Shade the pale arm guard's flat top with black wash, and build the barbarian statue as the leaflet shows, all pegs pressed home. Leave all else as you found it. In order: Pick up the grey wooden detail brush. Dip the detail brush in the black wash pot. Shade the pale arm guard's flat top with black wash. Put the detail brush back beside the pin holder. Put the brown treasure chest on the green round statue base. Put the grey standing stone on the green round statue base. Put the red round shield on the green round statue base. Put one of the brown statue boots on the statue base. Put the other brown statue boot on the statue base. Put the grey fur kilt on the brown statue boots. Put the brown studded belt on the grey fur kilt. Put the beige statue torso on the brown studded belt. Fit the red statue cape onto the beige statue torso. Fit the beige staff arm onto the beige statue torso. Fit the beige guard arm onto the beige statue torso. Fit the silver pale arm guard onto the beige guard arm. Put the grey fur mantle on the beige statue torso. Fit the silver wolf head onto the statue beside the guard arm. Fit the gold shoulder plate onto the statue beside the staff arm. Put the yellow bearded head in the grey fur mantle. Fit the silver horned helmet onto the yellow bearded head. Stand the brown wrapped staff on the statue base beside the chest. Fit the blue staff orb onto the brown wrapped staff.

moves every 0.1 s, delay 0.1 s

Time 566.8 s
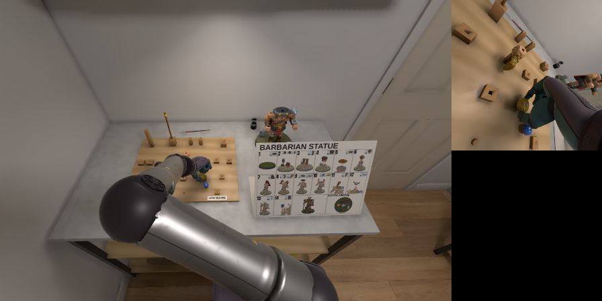C548 R475680376525597494523500597015t515526624i515567625m506543571r490540563l479539557e467570286

Rt502520494m500500497
Rm500500497r500500497
R501498500m500500497r500500497l500500498
R501493500
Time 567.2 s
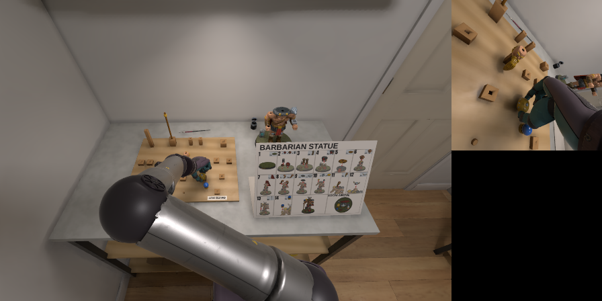C548 R475679376525597494523500597015t515526624i515567625m506544567r490540559l479540554e467570286

R502487500m500500497r500501497l500500498
R503478500
R505472502
R510472506t501520494m500501498r499501499l500501499
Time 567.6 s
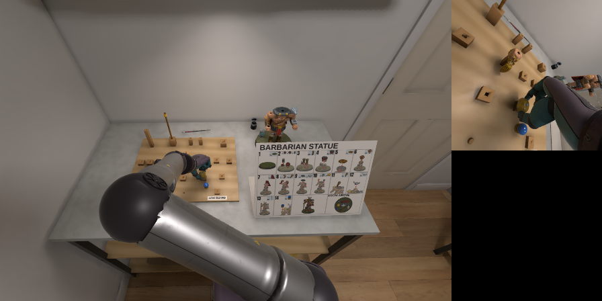C548 R475674376525597494523500597015t515526624i515567625m506544565r490541557l479540552e469566285

R518474512
R530474520
R540472527m500501499r500502499l500501499
R547469532
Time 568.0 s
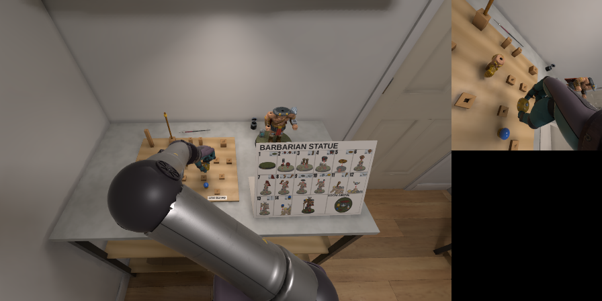C548 R485664384525597494523500597015t515526624i515567625m506545563r490542556l478542551e475560288

R550467534501499500500
R551466535
R552466536
R552466536
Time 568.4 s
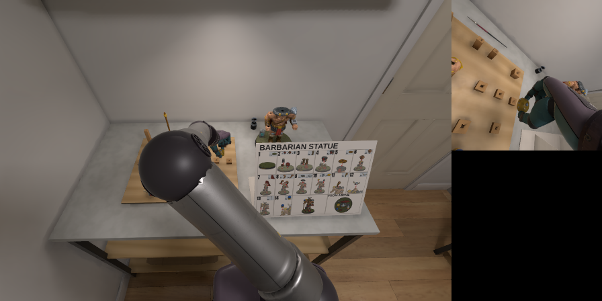C548 R500654394525597495523500597015t515526624i515567625m506545562r490543556l478542551e486553296

R552466536
R552465535501500500500
R552465535
R553465535501499500500
